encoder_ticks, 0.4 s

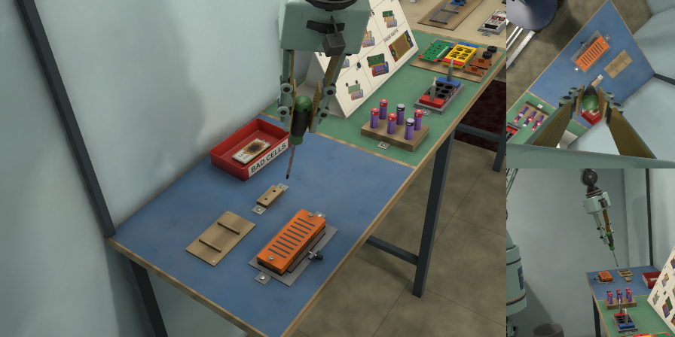R joints 3 25 134 -5 8 -125, 630 -31 250, 23 -2 -97, 77 62 17, 32. Torso joints 220. Base. Camera 186 601 771, 52 -58 -63, -78 -61 -8
2077,2327,3575,1989,2140,620,32,220,0,0,2048

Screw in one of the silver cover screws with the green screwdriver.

2068,2358,3510,2045,2313,552,0,220,0,0,2048
